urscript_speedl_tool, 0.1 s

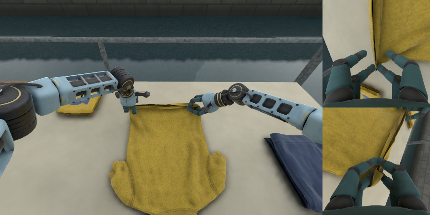R 143 513 498, -64 67 37, -44 -72 55, 0, tips 19 -3 131, 19 6 133, -19 8 134, -19 -6 132. L -138 522 513, 0 94 33, 0 33 -94, 40, tips 19 28 131, 19 -28 131, -19 -8 130, -19 9 130. Base. Head 0 46. Camera 593, 0 72 69, 100 0 0

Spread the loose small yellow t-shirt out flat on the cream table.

speedl(in_tool([-0.089, 0.000, 0.080, 0.19, 0.01, 0.06]), a=5) # right
rq_move(255) # right
set_thumb([0.000, 0.000, 0.000]) # right
set_index([0.000, 0.000, 0.000]) # right
set_middle([0.000, 0.000, 0.000]) # right
set_ring([0.000, 0.000, 0.000]) # right
speedl(in_tool([0.003, -0.061, 0.105, 0.00, 0.00, 0.00]), a=5) # left
rq_move(164) # left
set_thumb([0.000, 0.000, 0.000]) # left
set_index([0.000, 0.000, 0.000]) # left
set_middle([0.000, 0.000, 0.000]) # left
set_ring([0.000, 0.000, 0.000]) # left
set_base([0.000, 0.000, 0.00])
set_head([0.00, 0.00])
